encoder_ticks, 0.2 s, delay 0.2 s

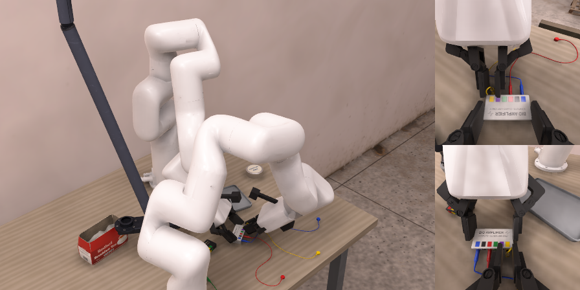R joints 49 30 -14 119 52 72 -154, 297 20 31, -68 33 -65, 44 90 0, 15. L joints 37 4 35 160 -118 37 158, 237 21 26, 64 -31 -71, -44 -90 0, 69. Camera -12 -1328 1215, 12 83 -54, 99 -15 -1
2606,2395,1887,3403,2637,2871,290,15,2466,2099,2442,3870,703,2474,3842,69

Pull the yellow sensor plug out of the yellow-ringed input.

2606,2393,1887,3407,2641,2868,291,0,2466,2099,2442,3870,703,2474,3843,60
